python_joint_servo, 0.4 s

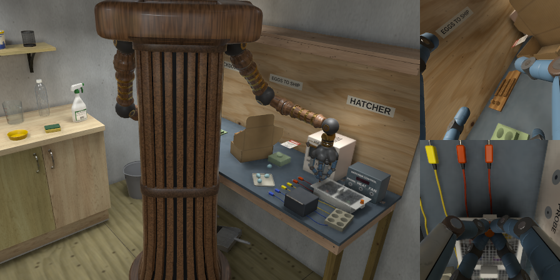R joints 39 45 103 98 -44 -87 -44, -15 -735 919, 0 0 -100, -16 -99 0, 9, tips 0 -14 178, 14 0 179, 0 15 179, -15 0 179. L joints 29 25 -67 65 119 -67 -15, 591 -161 1043, -12 -99 0, -99 12 1, 109, tips 0 65 179, 110 0 179, 0 -64 179, -129 0 171. Torso joints 602. Base. Camera -1605 -21 1858, 91 -7 -42, -6 -100 3
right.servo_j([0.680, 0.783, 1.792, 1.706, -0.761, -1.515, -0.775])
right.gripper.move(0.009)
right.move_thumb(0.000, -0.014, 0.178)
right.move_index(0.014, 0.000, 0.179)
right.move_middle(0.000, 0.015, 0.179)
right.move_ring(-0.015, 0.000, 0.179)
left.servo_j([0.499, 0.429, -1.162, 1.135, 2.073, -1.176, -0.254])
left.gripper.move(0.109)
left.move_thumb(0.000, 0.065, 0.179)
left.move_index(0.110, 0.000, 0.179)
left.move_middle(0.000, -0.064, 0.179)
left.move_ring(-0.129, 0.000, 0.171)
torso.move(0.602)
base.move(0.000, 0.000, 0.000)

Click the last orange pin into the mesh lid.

right.servo_j([0.674, 0.779, 1.798, 1.702, -0.757, -1.508, -0.770])
right.gripper.move(0.000)
right.move_thumb(-0.002, 0.000, 0.170)
right.move_index(-0.005, 0.002, 0.168)
right.move_middle(-0.003, -0.010, 0.164)
right.move_ring(0.009, 0.002, 0.164)
left.servo_j([0.498, 0.429, -1.162, 1.136, 2.073, -1.174, -0.252])
left.gripper.move(0.110)
left.move_thumb(0.000, 0.064, 0.179)
